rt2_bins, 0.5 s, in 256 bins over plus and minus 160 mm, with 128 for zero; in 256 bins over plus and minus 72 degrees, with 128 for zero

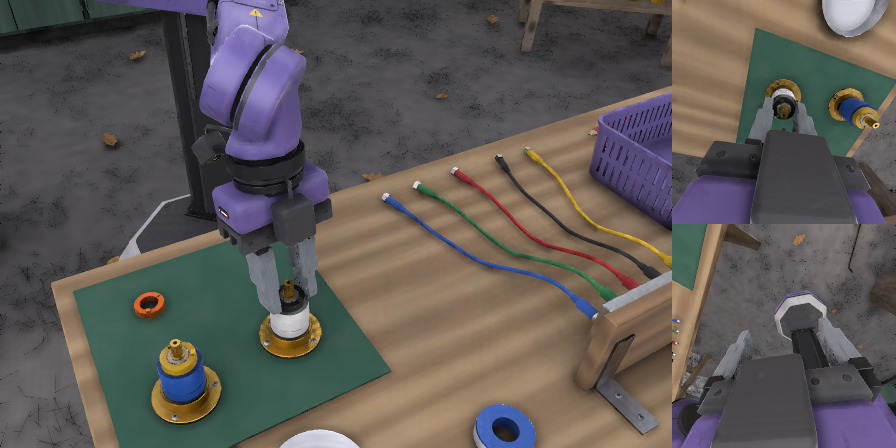R 457 93 264, 0 0 -100, 0 -100 0, 94. L 677 451 70, 12 15 -98, 79 -62 0, 31. Camera 1063 600 506, -74 -19 -65, -27 96 3

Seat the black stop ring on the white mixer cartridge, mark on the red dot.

0 128 128 128 128 128 128 0 128 127 133 128 128 128 255
